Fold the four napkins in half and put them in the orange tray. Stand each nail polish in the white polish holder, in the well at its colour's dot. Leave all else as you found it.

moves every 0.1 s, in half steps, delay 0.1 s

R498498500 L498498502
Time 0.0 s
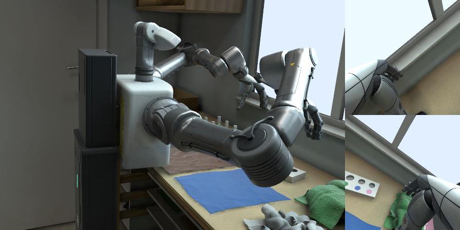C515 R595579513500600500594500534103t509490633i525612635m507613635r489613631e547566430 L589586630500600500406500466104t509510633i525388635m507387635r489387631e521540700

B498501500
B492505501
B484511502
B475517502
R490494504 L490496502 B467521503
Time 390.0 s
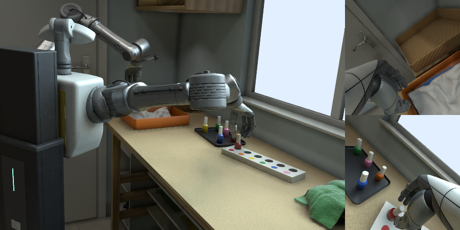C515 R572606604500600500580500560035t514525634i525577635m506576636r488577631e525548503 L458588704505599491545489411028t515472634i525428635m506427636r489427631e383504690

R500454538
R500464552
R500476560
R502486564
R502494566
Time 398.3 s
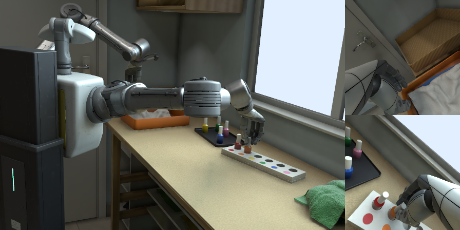C515 R580611593500600500580500560008t516537634i525563635m507561636r489556631e521552498 L458588704505599491545489411028t515472634i525428635m506427636r489427631e383504690

hold
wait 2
Rt501507498i499496499m499497499
Rt500502500i500499500m500499500
Rt500499500i500501500m500501500
Rr500501500
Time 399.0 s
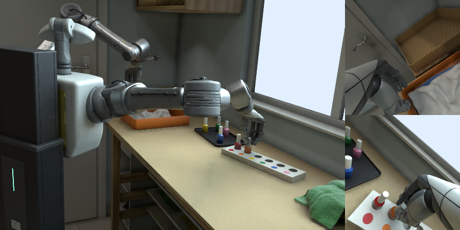C515 R580611593500600500580500560009t516537634i525563636m506561636r489556631e521552498 L458588704505599491545489411028t515472634i525428635m506427636r489427631e383504690

Rt500499500i500501500m500501500r500502500
Ri500501500m500502500
Rt500497500i500503500m500504500r500504500
Rt499494500i500506500m500509500r500509500
Rt499492500i500509500m500511500r500513500
Rt499491500i500510500m500511500r500516500
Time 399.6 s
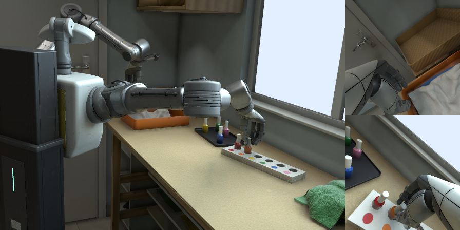C515 R580612593500600500580500560017t516533635i525567636m507566636r489561631e521552498 L459588704505599491545489411028t515472634i525428635m506427636r489427631e383504690

hold
Rt500497500i500503500r500507500
hold
hold
hold
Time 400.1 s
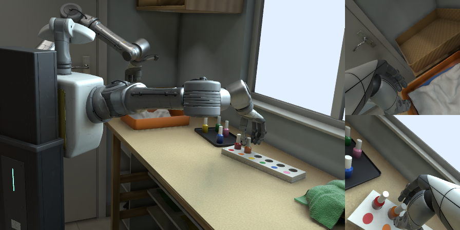C515 R580612593500600500580500560036t514524635i525577636m507577636r488577631e521552498 L458588704505599491545489411028t515472634i525428635m506427636r489427631e383504690

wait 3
R498486500
R496470500
R494454504
R492446510
R486448528
R476454546
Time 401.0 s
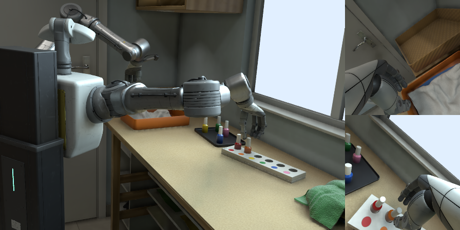C515 R580604594500600500580500560036t514524635i525577636m507577636r488577631e521551498 L458588704505599491545489411028t515472634i525428635m506427636r489427631e383504690

R468468562
R466480566
R467488568
R467490568
R465492568
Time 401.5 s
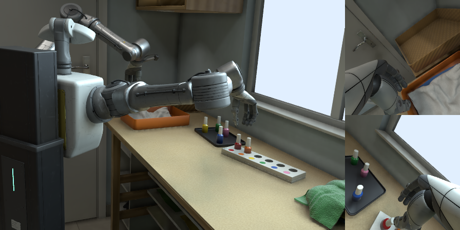C515 R572597611500600499580500560036t514524635i525577636m507577636r488577631e530546510 L459588704505599491545489411028t515472634i525428635m506427636r489427631e383504690

R465494568
R467496568
R467496570
R465496570
R465496568
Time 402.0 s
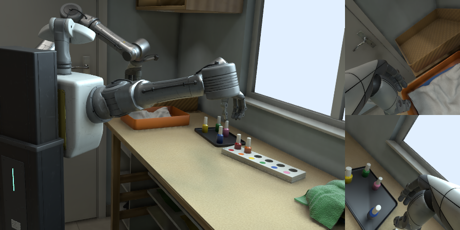C515 R564596629500600499580500560036t514524635i525577636m507577636r488577631e538541526 L459588704505599491545489411028t515472634i525428635m506427636r489427631e383504690

R465498568e523478572
R467500568
R465498570
R465502570
R465502568
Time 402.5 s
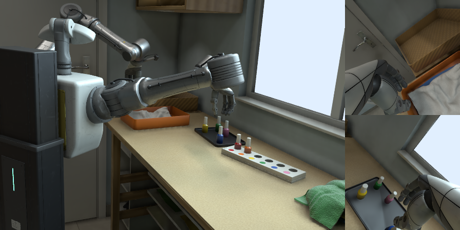C515 R556596647500600499580500560036t514524635i525577636m507577636r488577631e543536544 L458588704505599491545489411028t515472634i525428635m506427636r489427631e383504690

R466504566
R467508568
R466516566
R470530558
R474542546e504506562
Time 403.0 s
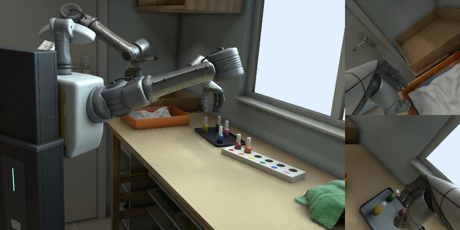C515 R548599663500600499580500560036t514524635i525577636m507577636r488577631e545534560 L458588704505599491545489411028t515472634i525428635m506427636r489427631e383504690

R484548528e504510544
R492546512
R496540500
R496528498
R496514498
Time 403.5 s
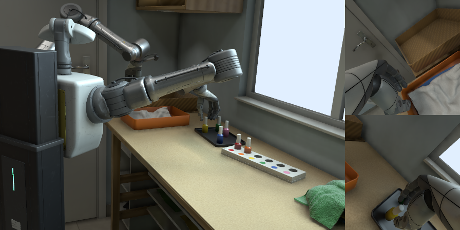C515 R545611670500600499580500560036t514524635i525577636m507577636r488577631e547538570 L459588704505599491545489411028t515472634i525428635m506427636r489427631e383504690

hold
hold
Rt501504500i500497500m500497500r500498500
Rt501508500i500494500m500494500r500495500
Ri500494500
Rt501506500i500494500m500494500r500495500
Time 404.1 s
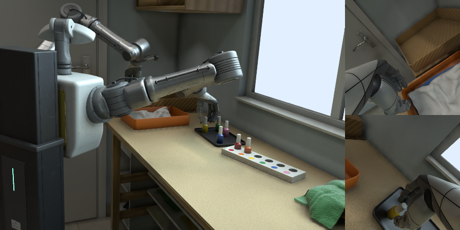C515 R545612670500600500580500560027t515530635i525573636m507573636r489574631e547538570 L458588704505599491545489411028t515472634i525428635m506427636r489427631e383504690

Rt501505500i500494500m500494500r500495500
Rt501505500i500494500m500494500r500495500
Rt501505500i500494500m500494500r500495500
Rt501505500i500494500m500494500r500495500
Rt501503500i500498500m500494500r500495500
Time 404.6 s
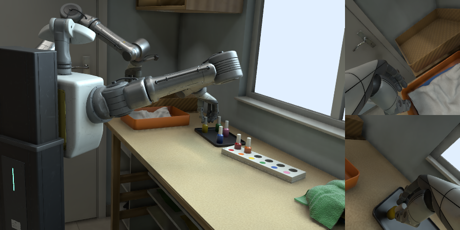C515 R545612670500600500580500560012t516536635i525565636m507565636r489567631e547538570 L458588704505599491545489411028t515472634i525428635m506427636r489427631e383504690

Ri499497499m500498499r500495500
Rt501508497i499495498m500498498r500493500
Rt501513496i499493498m500498498r500494500
Rt501511496
Rt501510497m499497499
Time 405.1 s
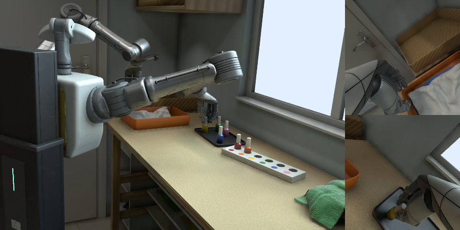C515 R545612670500600500580500560008t516538635i525563636m507563636r489558631e547538570 L459588704505599491545489411028t515472634i525428635m506427636r489427631e383504690

Rt501510497m499496498
Rt501510497
Rt501509497
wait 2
R498484500t501510497m500498499
R498470500t500510497
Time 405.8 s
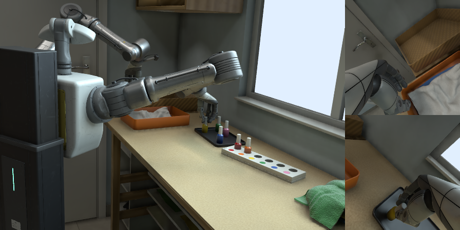C515 R545612670500600500580500560008t516538634i526563636m506562635r489557631e547538570 L458588704505599491545489411028t515472634i525428635m506427636r489427631e383504690

R498452500t500509497
R498442498t500509497i498493497
R500430492t500509497
R504422486t500509497e490472478
R510428476t500509498i499493498e490474468
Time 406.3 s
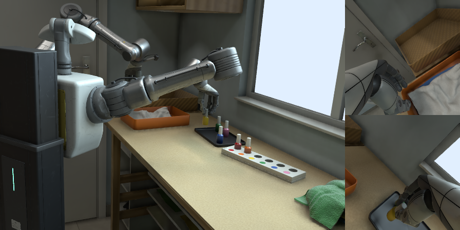C515 R545599669500600500580500560008t516538634i525563636m506562635r489557631e545533566 L458588704505599491545489411028t515472634i525428635m506427636r489427631e383504690

R516440464t500510497
R524456448t500511497i499492497
R530468438t500513496i499491497m500497499
R530480434t500509497i499493497m501498499
R530488434t500509498
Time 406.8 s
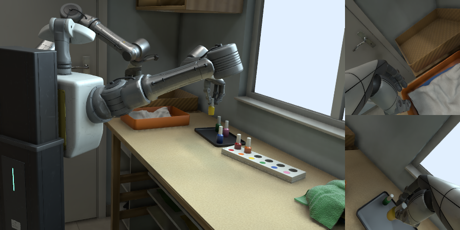C515 R552587657500600500580500560008t517538634i526563636m506562635r489557631e543532550 L459588704505599491545489411028t515472634i525428635m506427636r489427631e383504690

R529494432t500509498i498493498
R529496432t500509497
R531496430t500510497
R533494430t500510497
R533494428t500510497
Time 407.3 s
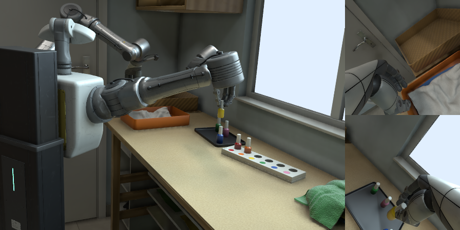C515 R560586640500600500580500560008t516538634i525563636m507563635r489557631e540538532 L458588704505599491545489411028t515472634i525428635m506427636r489427631e383504690

R531496430t500510497
R531498430t500511496i499492497m499497499
R531498430t500512496
R531498430t500512496i498491497
R531498430t500513496m500496499
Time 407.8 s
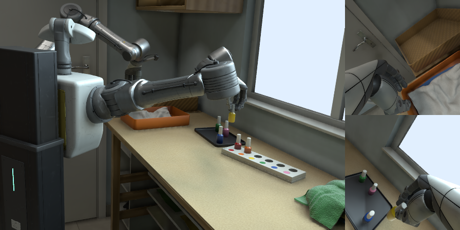C515 R568586624500600500580500560008t517538634i526563636m506563635r489557631e535542519 L458588704505599491545489411028t515472634i525428635m506427636r489427631e383504690

R531498430t500511497m500497499e476528452
R531500430t499510497i499492497
R531500430t499511497i499491497
R531502430t499512496
R530502434t500513496
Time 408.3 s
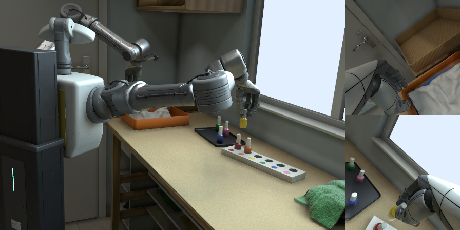C515 R578586604500600500580500560008t516538634i525562636m506562635r489557631e526550504 L459588704505599491545489411028t515472634i525428635m506427636r489427631e383504690

R530504436t499513496
R530516434t499513496
R530530436t499513496e476524470
R522544450t499512496i498491497
R516552464t499512496
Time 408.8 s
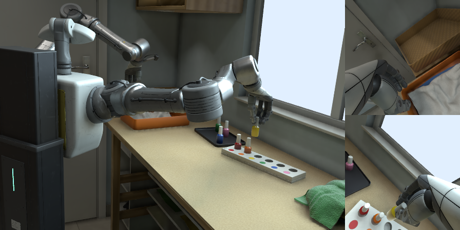C515 R586591587500600500580500560008t517539634i526563636m506562635r489557631e520555496 L458588704505599491545489411028t515472634i525428635m506427636r489427631e383504690

R508554478t499512496
R502548488t499512496
R498540494t499512496
R498530496t499512496
R498516498t499512496i498490496
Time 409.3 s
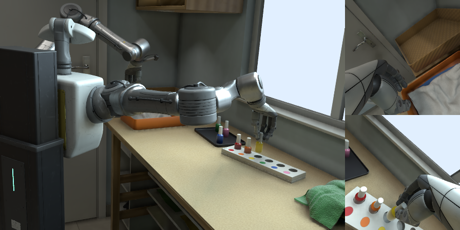C515 R588604583500600500580500560008t517539634i525563636m506562635r489557631e518556494 L458588704505599491545489411028t515472634i525428635m506427636r489427631e383504690

Rt499512496
Rt499512496
Rt498509497i499493497m500498499
Rt498509497
R498498502t498509498i499493498
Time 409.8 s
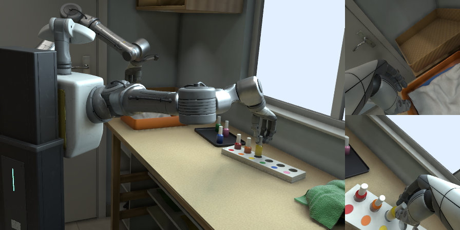C515 R588606583500600500580500560008t516538634i525563635m506562635r489557631e518555494 L458588704505599491545489411028t515472634i525428635m506427636r489427631e383504690

R496500502t498509497
R496502502t498509497
R496504500t498509497
R498506500t498509497
R498508500t498509497e504506502
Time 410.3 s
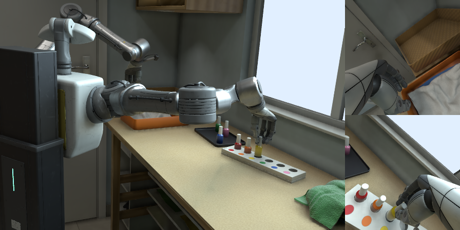C515 R588607583500600500580500560008t516538634i526563636m506562635r489557631e518555494 L458588704505599491545489411028t515472634i525428635m506427636r489427631e383504690

R498508500t498509497
R496508498t498509497
R496508498t498509498
R498506500t498509498
R498508500t498509497
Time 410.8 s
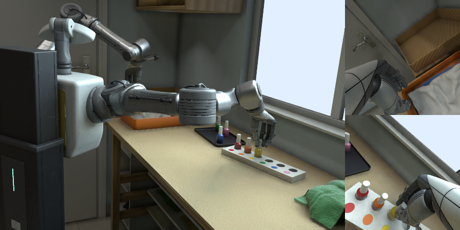C515 R588610583500600500580500560008t516538634i526562636m506562635r489557631e518556494 L458588704505599491545489411028t515472634i525428635m506427636r489427631e383504690

R498508500t498509497
R496504498t498509497
Rt497509497
Rt497509497
Rt497509497
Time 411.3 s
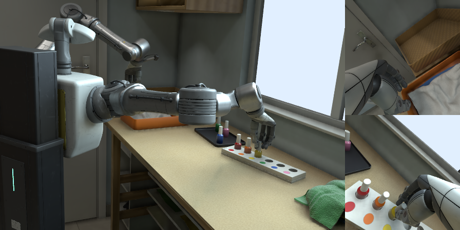C515 R588612583500600500580500560008t516538634i526562636m506562635r489557631e518556494 L458588704505599491545489411028t515472634i525428635m506427636r489427631e383504690

R498498500t498507498i499495498m500499500
Rt499502500i500498500
Rt500499500i500501500m500501500
Rr500501500
Ri500501500m500502500r500502500
Rt500499500i500501500
Rt500497500i500504500m500503500r500504500
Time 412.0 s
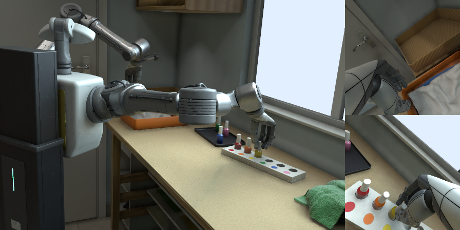C515 R588612583500600500580500560011t516536634i526564636m506564635r489558631e518556494 L459588704505599491545489411028t515472634i525428635m506427636r489427631e383504690

Rt499493500i500508500m500506500r500509500
Rt499491500i499510500m500509500r500513500
Rt499491500i499510500m500510500r500516500
Rr500511500
hold
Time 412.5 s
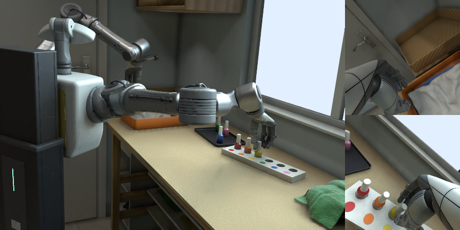C515 R588612583500600500580500560032t515526634i525575636m506574635r489574631e518556494 L458588704505599491545489411028t515472634i525428635m506427636r489427631e383504690

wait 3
Ri500499500
hold
hold
R498484500
R498470500
R496454504
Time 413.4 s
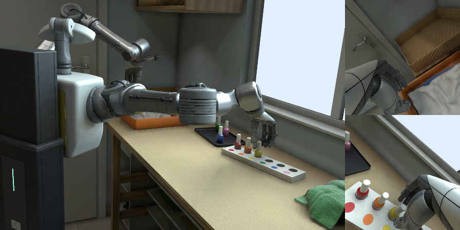C515 R588610584500600500580500560036t514524634i525576636m506576635r488577631e518556494 L459588704505599491545489411028t515472634i525428635m506427636r489427631e383504690

R494444512
R488446532e520494520
R482454554
R479468568
R477480572
